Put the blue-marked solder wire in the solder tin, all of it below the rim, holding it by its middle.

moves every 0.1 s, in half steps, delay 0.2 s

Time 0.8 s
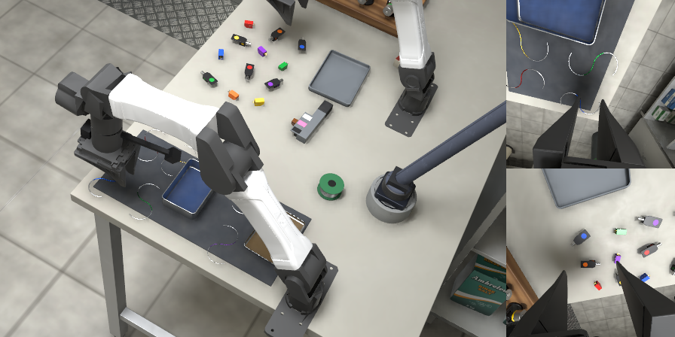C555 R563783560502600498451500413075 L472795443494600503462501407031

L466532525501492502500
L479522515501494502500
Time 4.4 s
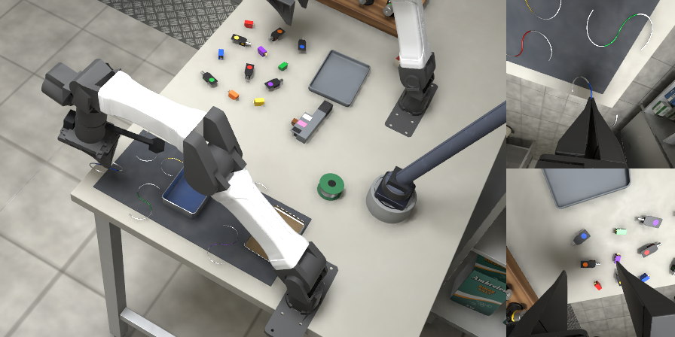C555 R563783560502600498451500413075 L463794451485598509468504405001

L502496503
hold
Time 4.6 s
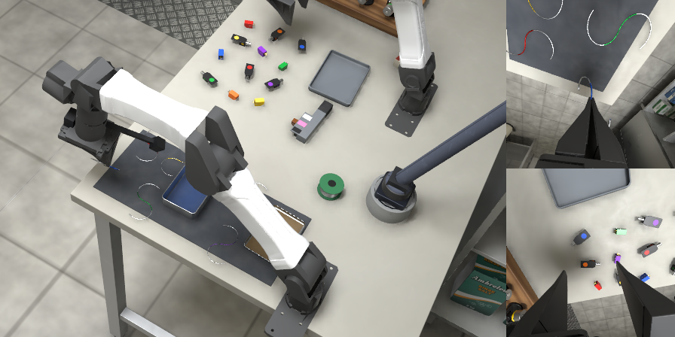C555 R563783560502600498451500413075 L463795451485598509468504405001

hold
L512484503
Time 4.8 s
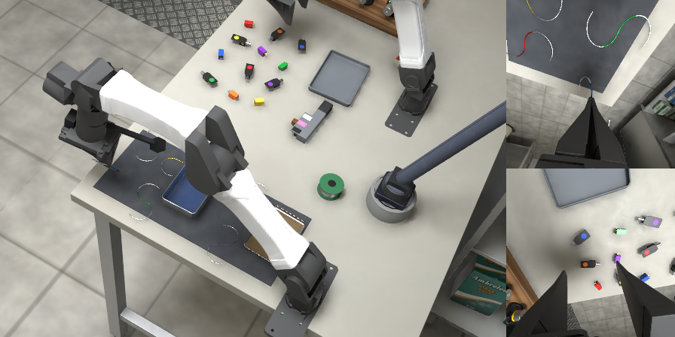C555 R563783560502600498451500413075 L463795451485599509468503405001

L530474503
L554466500498500501500
L575460498
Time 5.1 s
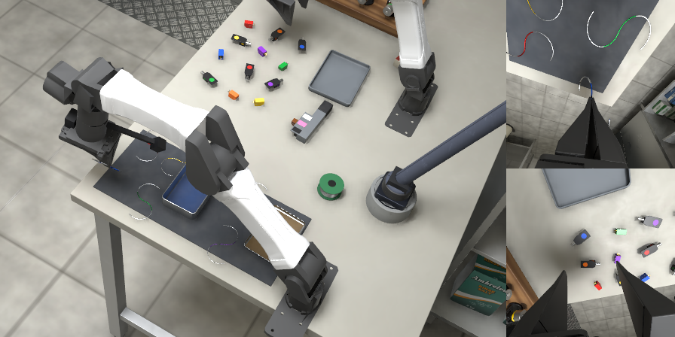C555 R563783560502600498451500413075 L464794451485598509468504405001

L590464494497500500500
L597470491
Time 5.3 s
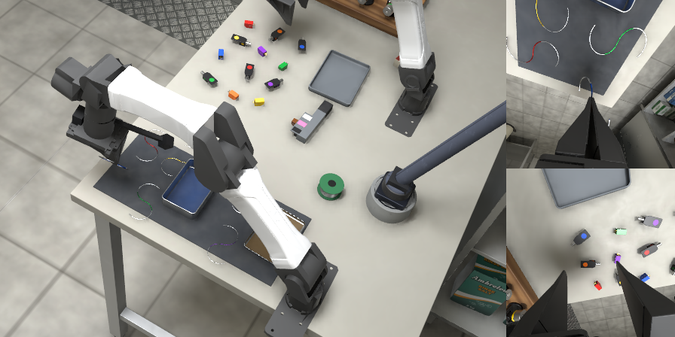C555 R563783560502600498451500413075 L469791451485598508468503405001

L600482491
L600490491497498500500
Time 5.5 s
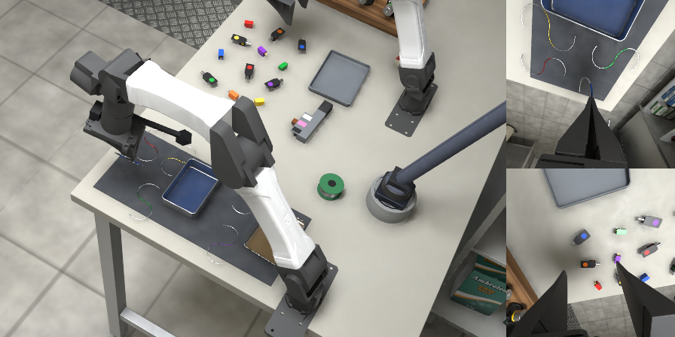C555 R563783560502600498451500413075 L480787451485599508468502405001

L593498492496498498500
L586504492
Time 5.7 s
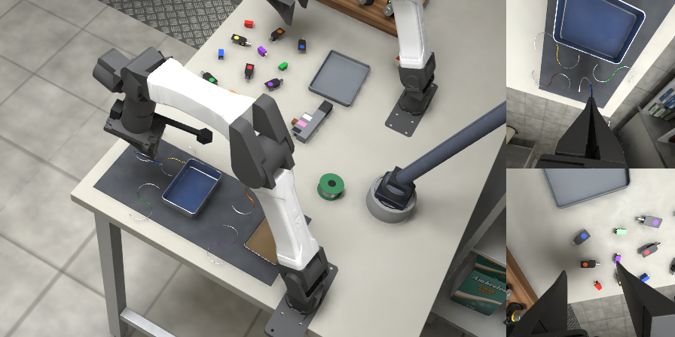C555 R563783560502600498451500413075 L488786450485599507468502405001

L567508493
L548508498
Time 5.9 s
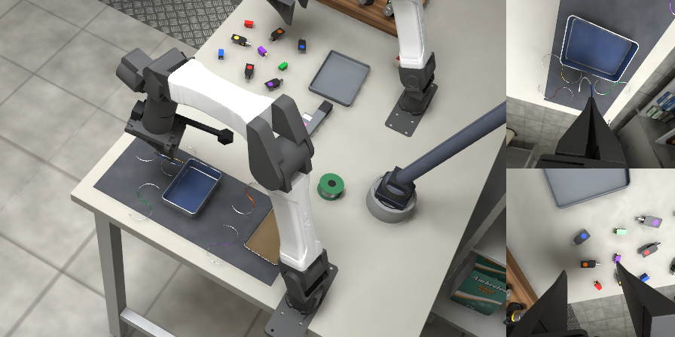C555 R563783560502600498451500413075 L497785450486599506469501405001

L529506499
L516504498
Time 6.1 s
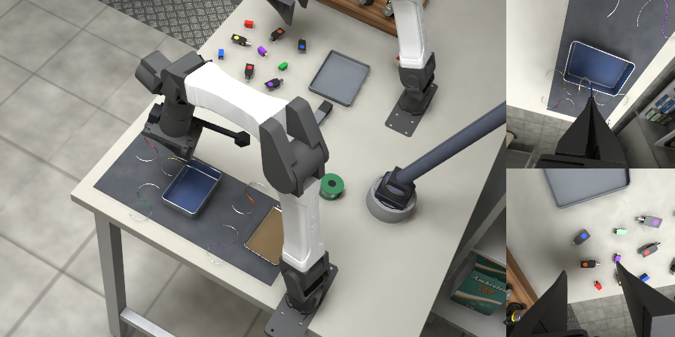C555 R563783560502600498451500413075 L505786449487599505469501405001

L508502497
hold
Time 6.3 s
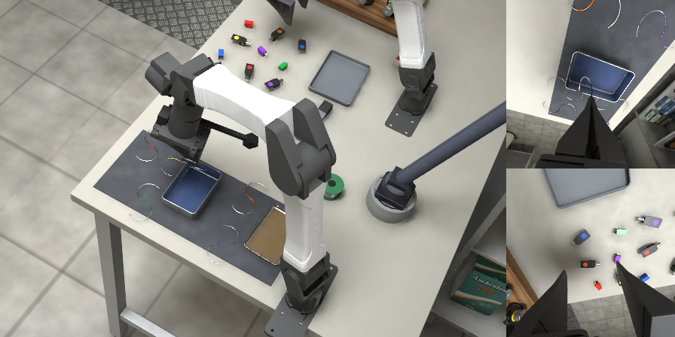C555 R563783560502600498451500413075 L508787449487599505469501405001

hold
hold
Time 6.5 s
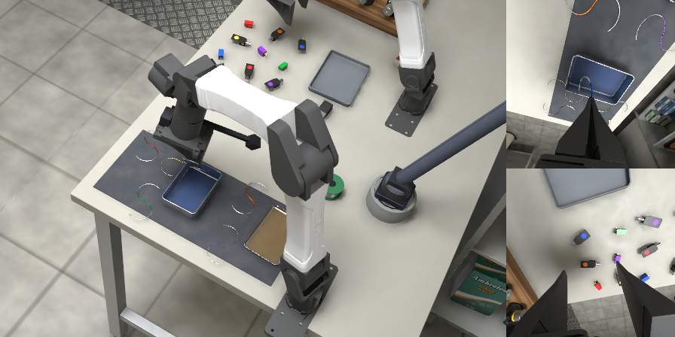C555 R563783560502600498451500413075 L509788449487599506469501405001

L505520504500498500500
L512540506499496498500
L510548503499494498500
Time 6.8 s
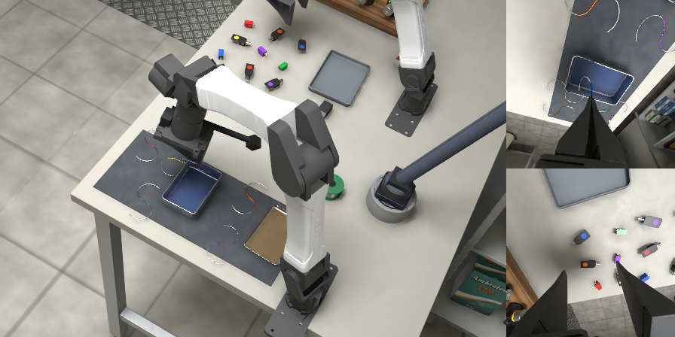C555 R563783560502600498451500413075 L509788449487599505469501405001

L503546500
L496544491
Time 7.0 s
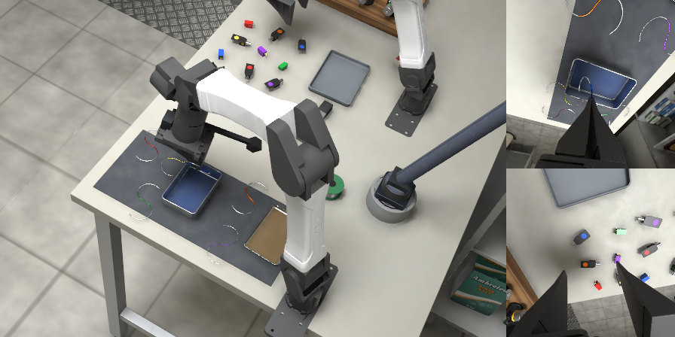C555 R563783560502600498451500413075 L510791450488599505470501405001

L492542479
L491542477
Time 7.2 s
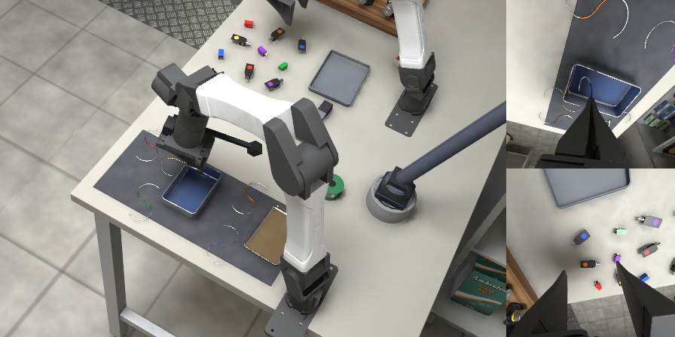C555 R563783560502600498451500413075 L510796450487599505472502404001

L494540482
L497532490
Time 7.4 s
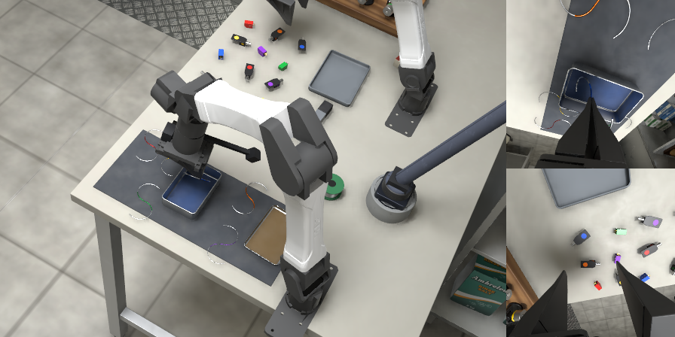C555 R563783560502600498451500413075 L509799448487599505471501404001

L499524496
L500520500
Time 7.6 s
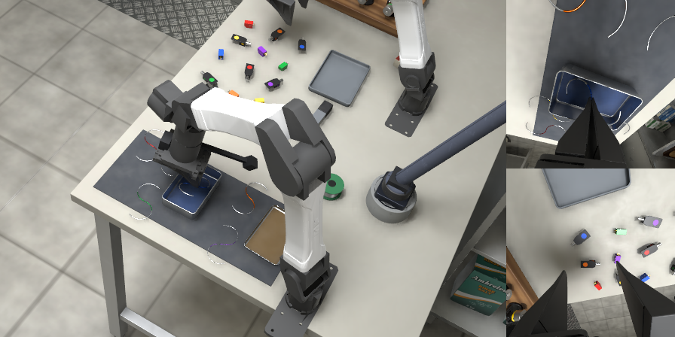C555 R563783560502600498451500413075 L509803446487599505472501404001

L502516499
hold
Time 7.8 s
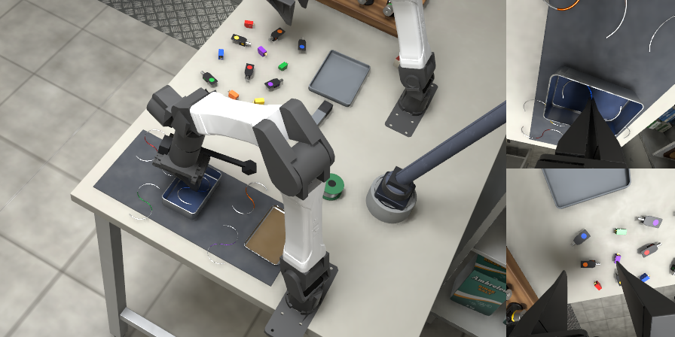C555 R563783560502600498451500413075 L508805446487599505472501404001

L500506497
hold
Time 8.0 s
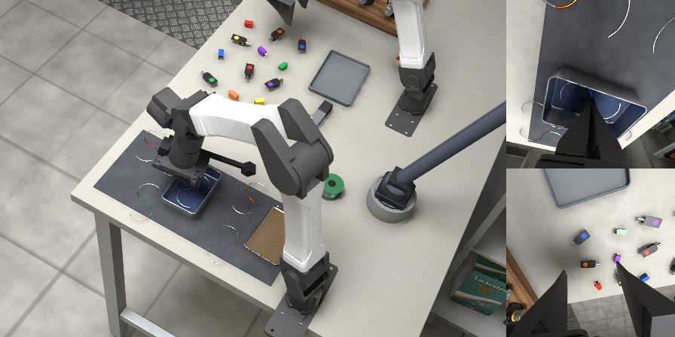C555 R563783560502600498451500413075 L509807446487599505471501404001

hold
L500504500500500497513
hold
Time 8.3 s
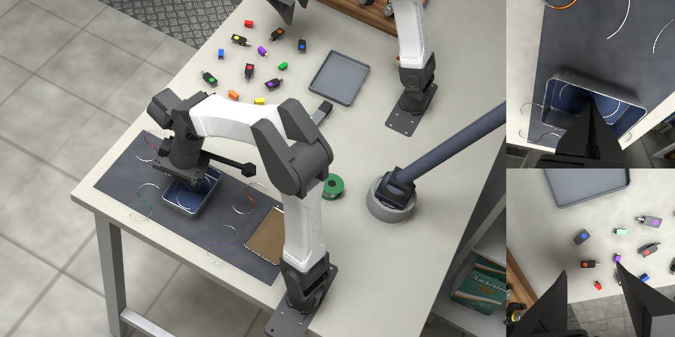C555 R563783560502600498451500413075 L509807446487599505472501404001

hold
L500502500500500500500
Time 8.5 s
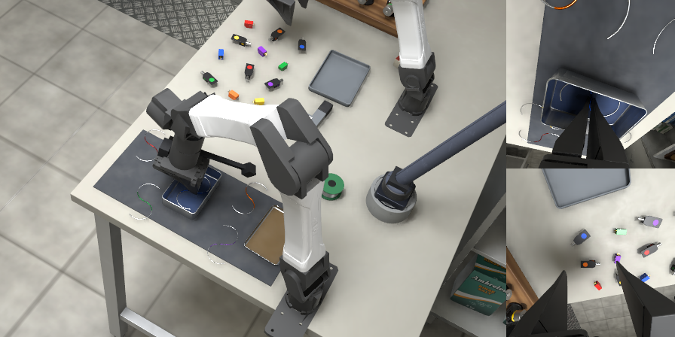C555 R563783560502600498451500413075 L509807446488599505472502404014

L500492500
L498472497
L497440500
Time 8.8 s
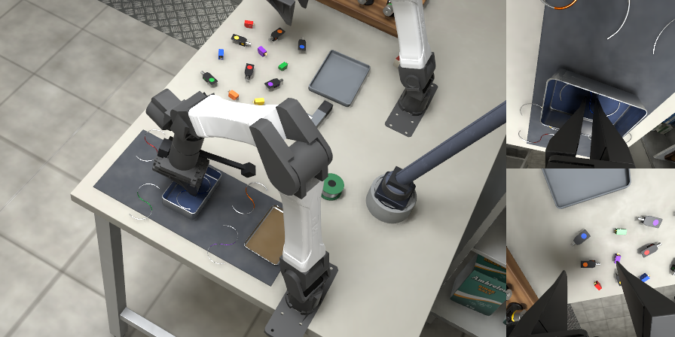C555 R563783560502600498451500413075 L509807446488599505472501404014

L496408505
L496400505501500502526
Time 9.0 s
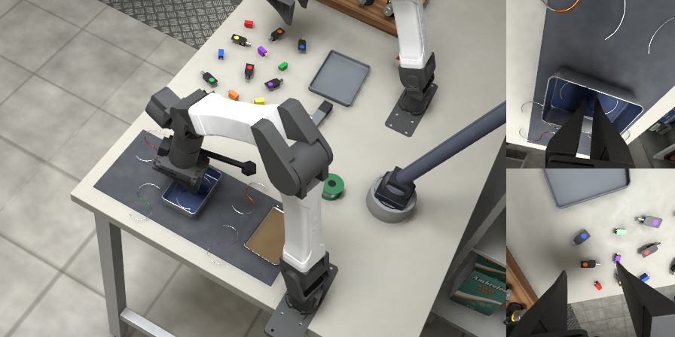C555 R563783560502600498451500413075 L509804445489599504472501404014

L500416500
L503444498
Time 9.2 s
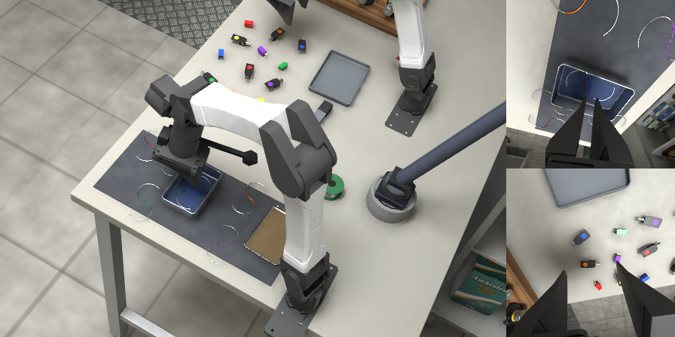C555 R563783560502600498451500413075 L508795446488599505471501404014

L503472498
hold
